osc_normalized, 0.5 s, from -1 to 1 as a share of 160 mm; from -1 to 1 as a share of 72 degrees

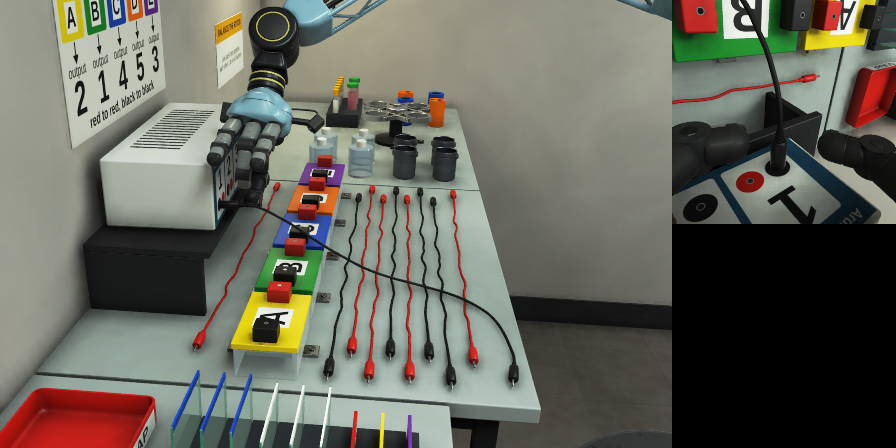R 777 377 159, -17 61 -78, -31 72 62, 45, tips 0 -35 158, 30 125 157, 0 33 160, -30 125 157. Base. Camera 214 1235 550, 39 -83 -39, -90 -44 2

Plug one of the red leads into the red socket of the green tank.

[-0.086, -0.538, 0.401, -0.119, 0.070, -0.125, 0.39, 0.000, 0.000, 0.000, 0.000, 0.000, 0.000, 0.000, 0.000, 0.000, 0.000, 0.000, 0.000, 0.000, 0.000, 0.000]
